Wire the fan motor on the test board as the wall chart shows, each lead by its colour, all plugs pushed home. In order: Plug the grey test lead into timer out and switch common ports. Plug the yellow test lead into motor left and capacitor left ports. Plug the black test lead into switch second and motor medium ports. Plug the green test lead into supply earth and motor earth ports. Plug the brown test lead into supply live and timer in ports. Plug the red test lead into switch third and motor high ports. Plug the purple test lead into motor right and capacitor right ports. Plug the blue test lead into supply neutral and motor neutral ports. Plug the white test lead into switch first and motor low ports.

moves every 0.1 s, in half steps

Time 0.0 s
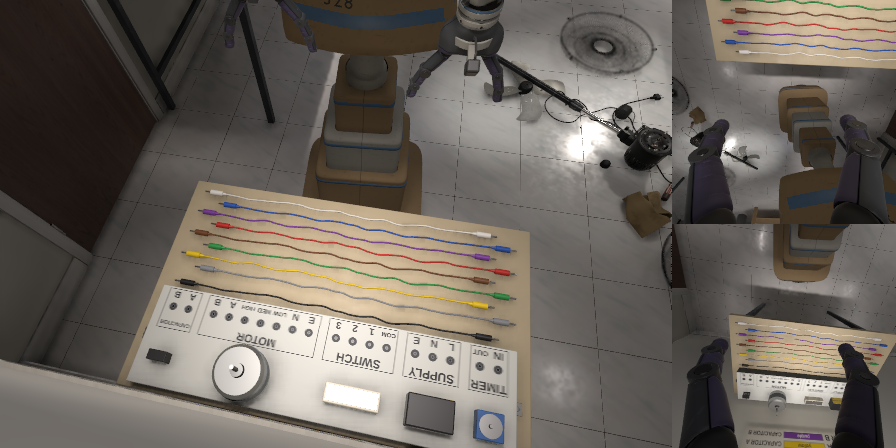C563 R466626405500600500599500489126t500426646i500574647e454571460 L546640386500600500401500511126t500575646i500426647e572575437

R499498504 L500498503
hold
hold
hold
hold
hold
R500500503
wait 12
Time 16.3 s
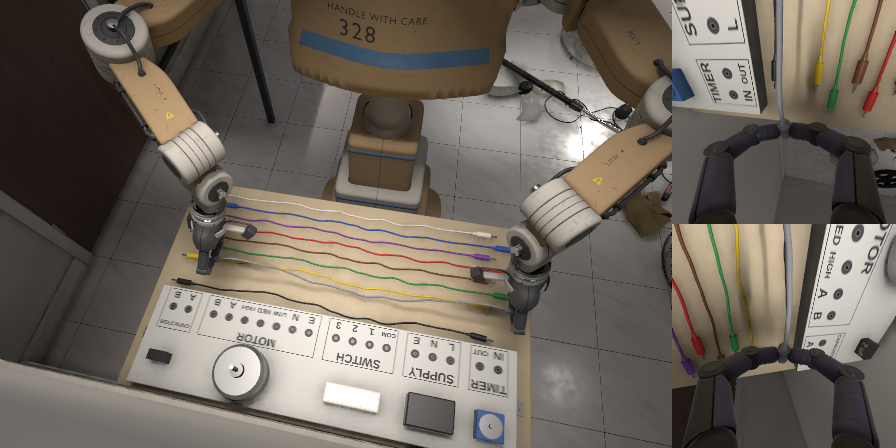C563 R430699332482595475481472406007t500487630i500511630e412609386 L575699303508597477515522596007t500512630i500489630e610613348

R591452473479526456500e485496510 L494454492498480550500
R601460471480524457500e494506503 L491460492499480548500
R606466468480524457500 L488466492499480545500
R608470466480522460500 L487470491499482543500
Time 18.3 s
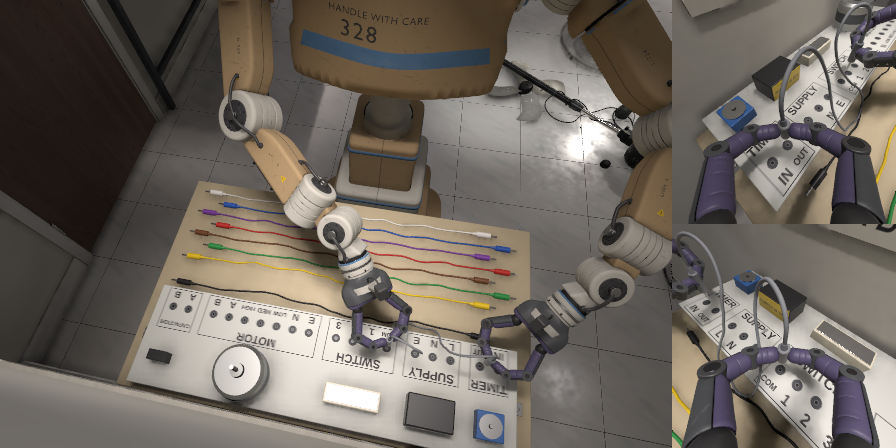C563 R517698290537556426412495452006t500488630i500511630e454651386 L560698281430555455448504585007t500512630i500489630e629636362

Rt500512493i500482489 Lt500491494i500514492
R499498504t500509494i500486491 Li500513492
hold
hold
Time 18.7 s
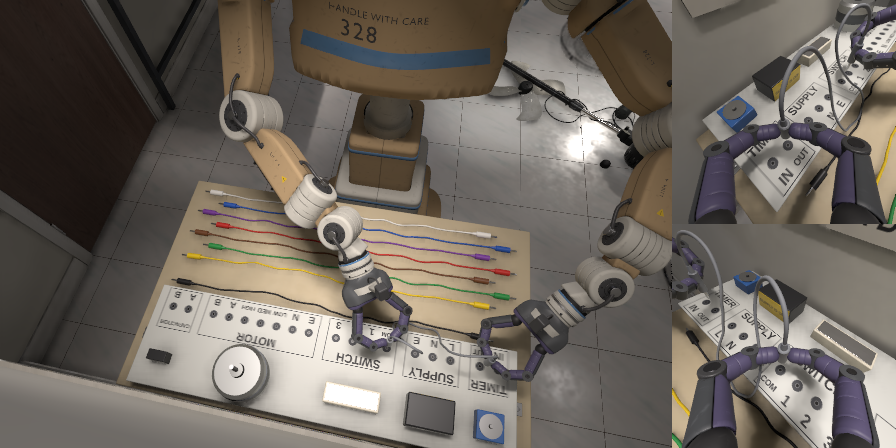C563 R517698290537556426412495452007t500487630i500511630e454651386 L560699281430555455448504585007t500513630i500489631e629636362

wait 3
R496496504 L496496504
hold
hold
L497496503
hold
R497498503 L497496503501500499500
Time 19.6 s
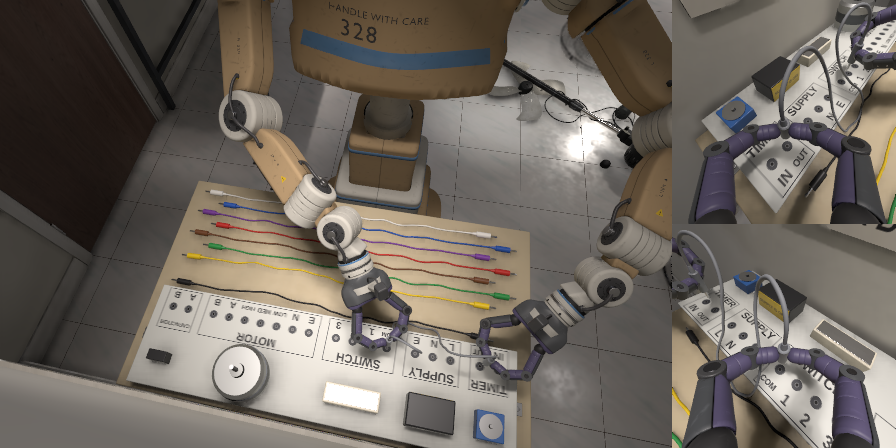C563 R516698290537556426412495452007t500487630i500511630e453651386 L559699281430555455448504585007t500513630i500489631e629636362

R499510501503500497500 L499508504503500497500
R500526503507500495500 L499524504505500494500
R499528504 L499528504
R497522503 L499522501
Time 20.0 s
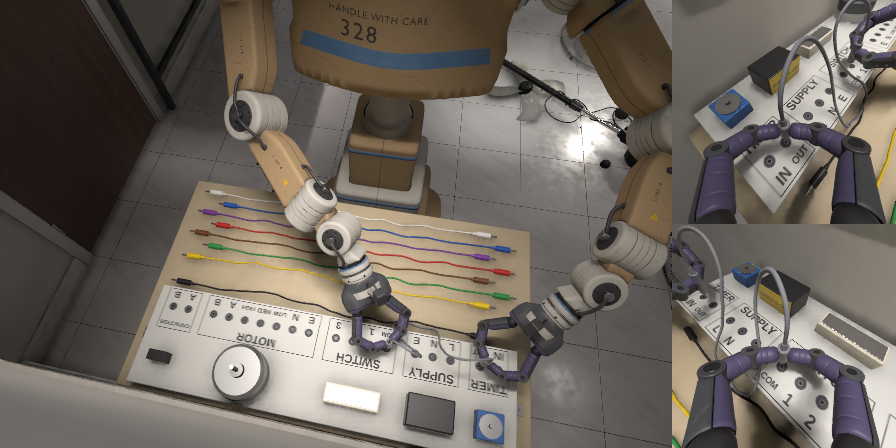C563 R517703290538557427412498452007t500487630i500511630e456651386 L559703281431558456448503585007t500513630i500489631e626637361

R497516503 L497516503
R499510504 L499510504
R497506506 L499506504
R497506506 L499506504
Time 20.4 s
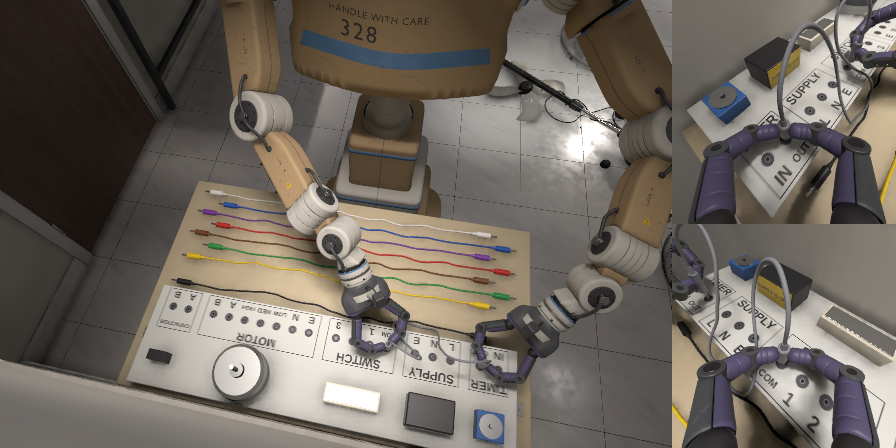C563 R517707290538557427412498452007t500487630i500511630e458652387 L559706281432558456448503585007t500513630i500489631e625639361

hold
hold
Rt500512493i500483489 Lt500489492i500516490
Rt500513492i500480487 Lt500487491i500519488
Rt500516489i500476483 Lt500485489i500523484
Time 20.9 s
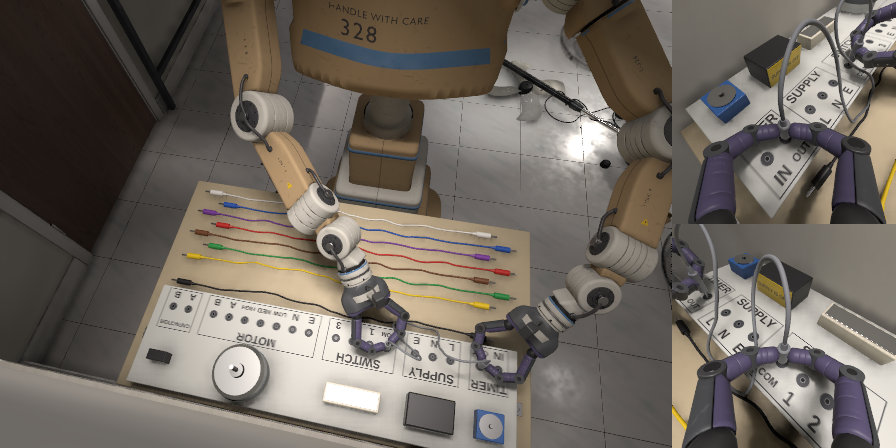C563 R517707290538557427412498452007t500487630i500511630e459652387 L559707281432558456448503585007t500513630i500489630e624640361

R499504504t500518487i500474480 L499504504t500483487i500525481
R499510504t500520486i500472478 L499510504t500481486i500528479
R497514506 L502514504
R497514506t500519486 L502518504
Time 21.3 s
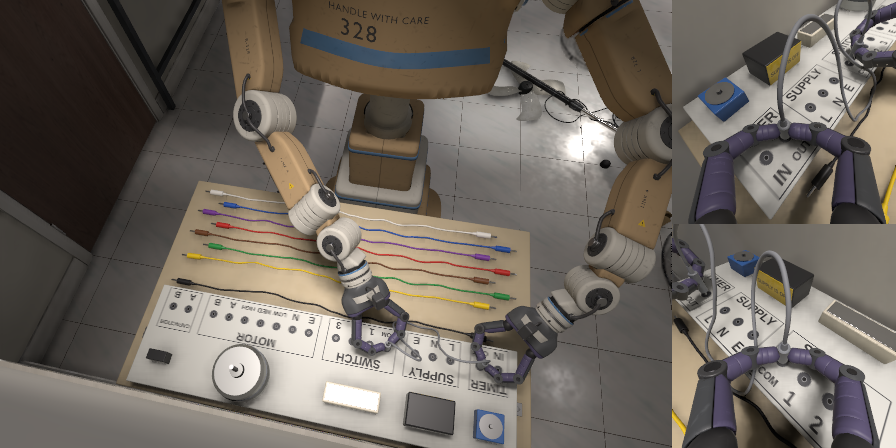C563 R517709290538557427412498452007t500488630i500511630e460652387 L559709281431558456448503585007t500512630i500489630e623641361

R496518507 L503516506t500482486
R496522507 L503520506
R495524506 L502526504
R495524506 L502528504
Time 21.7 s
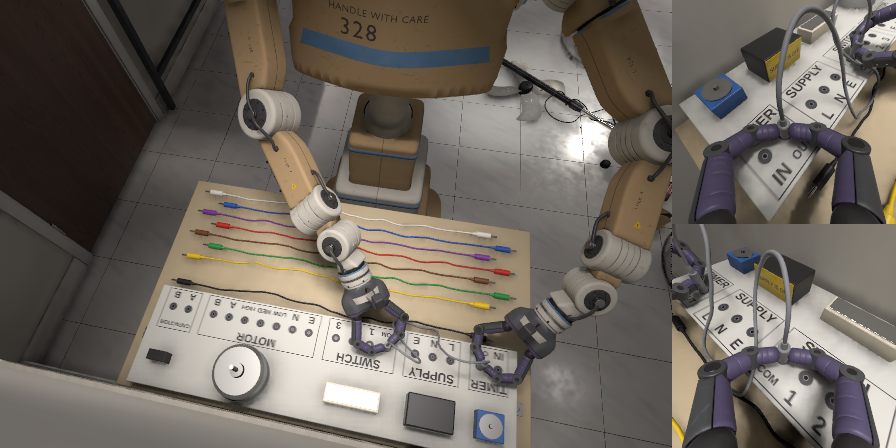C563 R517711290538556427412498452007t500488630i500511630e462652387 L559711281431558456448503585007t500512629i500489630e621642360

Lt500482487i500528478
L503520506
hold
hold
R496506504t500518487i500473480 L500506506t500490493i500518489
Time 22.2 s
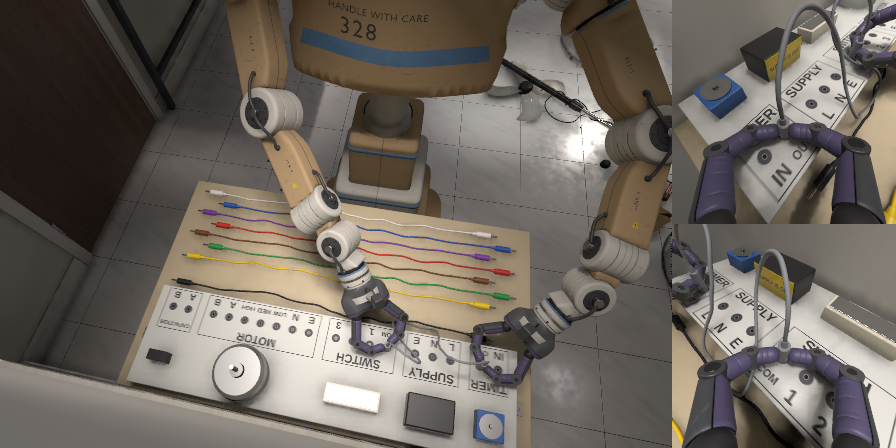C563 R517711290539556427412498452007t500488630i500511630e463652387 L559711281431557456448503585007t500512629i500488630e621642360

R497494503t500510493i500484489 L499494504t500499499i500503499
R499492504t500498499i500500498 L499492504t500502500i500499500
R497490506t500493501i500507501 L500490506t500504500i500496500
R497480509t500493501i500509501 L500480508t500507500i500492500
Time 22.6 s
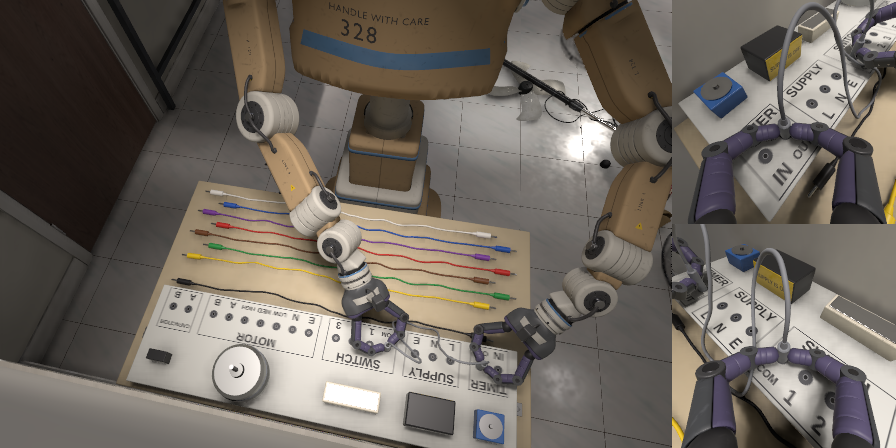C563 R517711290538558428412498452010t500485630i500512629e461653387 L560710281432559456448503585010t500515629i500488630e623641361

R496470510t500494500i500509501 L500468508t500506500i500493500
R491458516t500498500i500504501e465498497 L507456510t500503500i500496500
R488446522i500501500e452498499 L515446514
R485434527t500501500i500499500e449498502 L522434518e541462508
